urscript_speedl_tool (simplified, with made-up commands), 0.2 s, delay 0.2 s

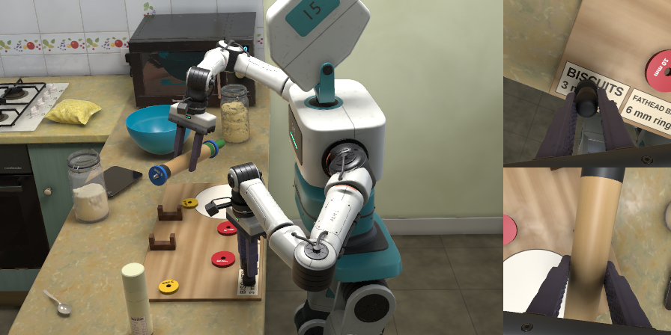R -226 897 1712, -23 97 -6, -85 -17 49, 43. L -45 1010 1359, 0 100 0, -48 0 88, 27. Base. Camera 1074, -2 47 88, 100 4 0

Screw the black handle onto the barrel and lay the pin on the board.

right: speedl(in_tool([0.101, -0.003, 0.041, -0.38, 0.26, -0.84]), a=5)
right: rq_move(189)
left: speedl(in_tool([0.040, 0.089, -0.050, -0.78, -0.37, -1.61]), a=5)
left: rq_move(255)
set_base([0.000, 0.000, 0.00])
